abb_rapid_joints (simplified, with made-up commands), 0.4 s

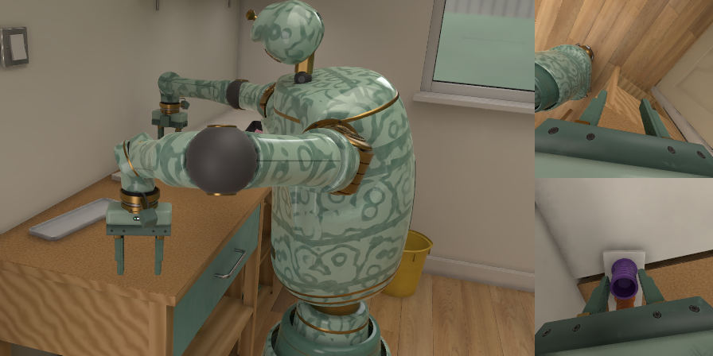R joints 64 80 -47 44 116 -106 -70, 391 -744 825, 0 0 -100, -91 42 0, 47. L joints 123 47 -115 122 120 -88 6, 449 198 860, 1 0 -100, 100 -2 1, 56. Torso joints 208. Base. Camera 407 1157 1361, -18 -93 -32, -98 16 7
T_ROB_R: MoveAbsJ [64.2,79.5,-47.0,44.3,116.5,-105.8,-69.6], v10, fine, tool0;
T_ROB_R: g_MoveTo 47.1;
T_ROB_L: MoveAbsJ [122.7,47.0,-115.1,122.1,120.1,-87.8,6.2], v10, fine, tool0;
T_ROB_L: g_MoveTo 55.5;
Set_torso [207.5];
Set_base [0.0,0.0,0.0];

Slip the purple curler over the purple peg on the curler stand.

T_ROB_R: MoveAbsJ [64.0,79.8,-47.0,44.7,116.8,-105.9,-69.4], v10, fine, tool0;
T_ROB_R: g_MoveTo 57.5;
